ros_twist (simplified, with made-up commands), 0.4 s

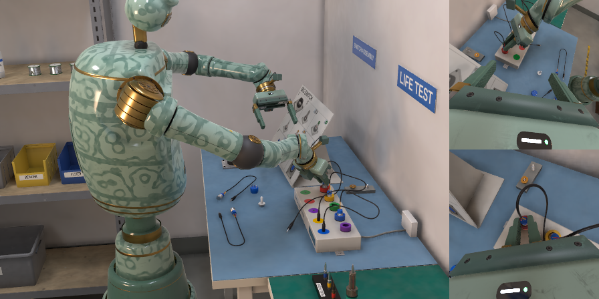R 603 87 87, 51 41 -76, 63 -77 1, 15. L 479 238 249, 20 -75 -63, -97 -26 0, 110. Base. Camera 182 -1699 898, 5 93 -35, 100 -7 -4

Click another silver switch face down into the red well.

right_twist: {linear: {x: 0.001, y: 0.000, z: -0.004}, angular: {x: 0.00, y: 0.00, z: 0.00}}
right_gripper: {position: 0.000}
left_twist: {linear: {x: 0.000, y: 0.000, z: 0.000}, angular: {x: 0.00, y: 0.00, z: 0.00}}
left_gripper: {position: 0.110}
cmd_vel: {linear: {x: 0.000, y: 0.000}, angular: {z: 0.000}}
